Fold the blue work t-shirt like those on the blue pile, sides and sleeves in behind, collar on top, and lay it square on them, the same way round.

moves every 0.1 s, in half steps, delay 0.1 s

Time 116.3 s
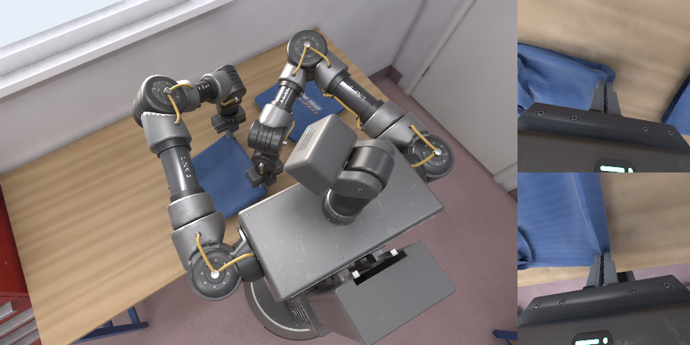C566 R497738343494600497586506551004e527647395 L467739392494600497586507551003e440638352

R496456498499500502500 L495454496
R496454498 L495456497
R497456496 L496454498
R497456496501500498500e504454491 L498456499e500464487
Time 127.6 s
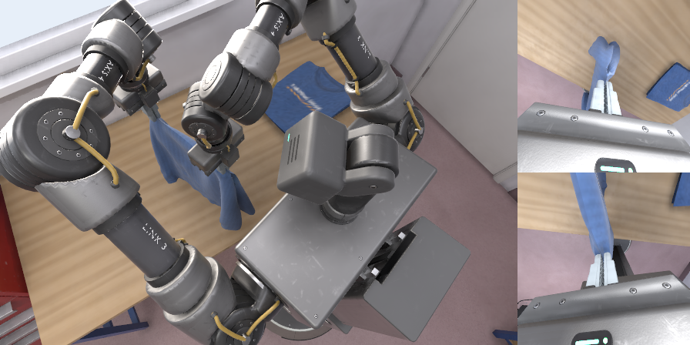C566 R475658321500600500564500577004e514579371 L430658357499600499563501578003e434582293

R491500496 L494498499
R487498494496502503500 L492498498500502500500
R482498491496504505500 L489498499500504500500
R480498490496506505500 L487498498500506500500
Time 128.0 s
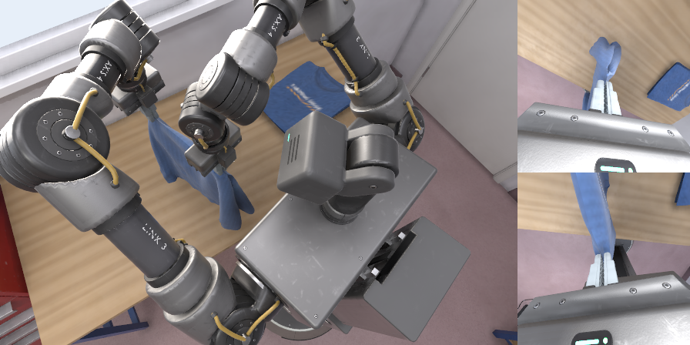C566 R472657320498600498565503576004e513579371 L428658357499600499565501576003e433582293

R475500488496506505500 L483498498500506500500
R470498488495506506500 L479498497502506501500
R465498485494506508500 L478498496502508501500
R461498483493508510500 L476496495500510500500
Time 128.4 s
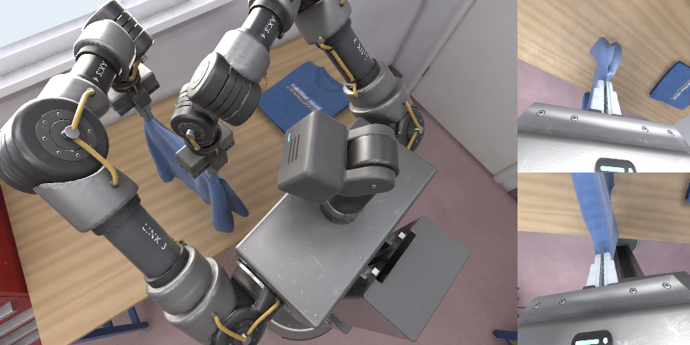C566 R467657317494600495568508573004e511581370 L424658356499600499568501573003e433582292

R458498482491510509500 L473496496500510500500
R456498481490510511500 L470496497500510500500
R451496481490510511500 L469498496500512500500
R448496479489512513500 L467496495500512500500
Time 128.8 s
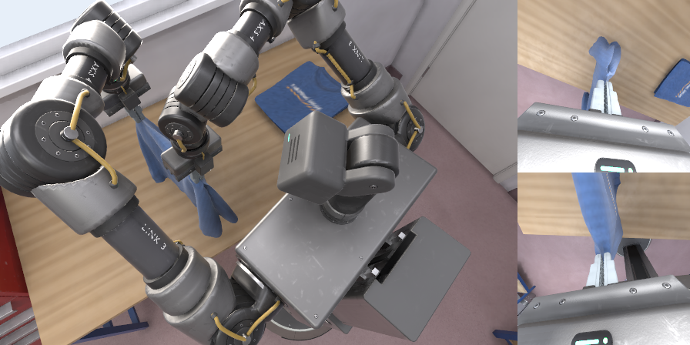C566 R458657314487599490572517567004e508583369 L419657356500600499573501568003e432582292

R448496479489512513500 L467496495500512500500
R449498477489512513500 L467496495500512500500
R451496478492512512500 L470498494502512501500
R451496481492512512500 L470496494502512501500
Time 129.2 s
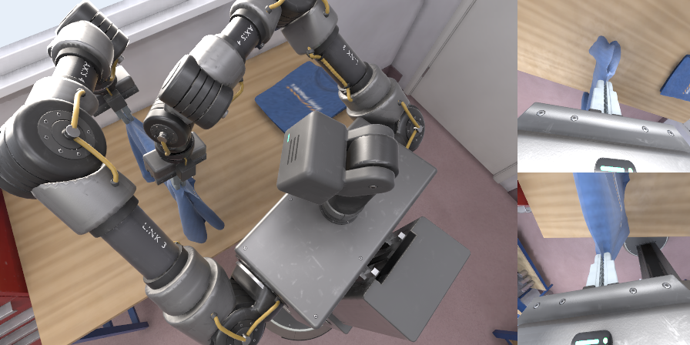C566 R448656310478596485576526560003e504586367 L412657355500600499579501562003e432582292

R456496481490510511500 L471496495500512500500
R460498483491510509500 L473496496500510500500
R464496487493508510500 L479498498500508500500e494508504
R468498489494508508500 L481498498500508500500e490510502
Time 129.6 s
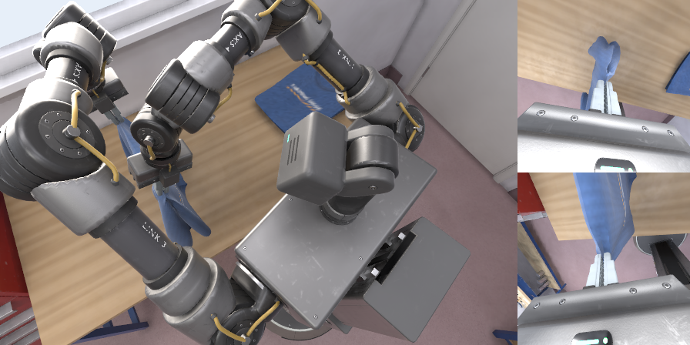C566 R440656307472594482578533554003e502588366 L407656354500600500582500557003e432582292

R473498487495506506500 L483498498500506500500
R477498489496506505500 L484498497500506500500
R480496490496504505500 L486498497500504500500
R484496492496504505500 L490498497500504500500
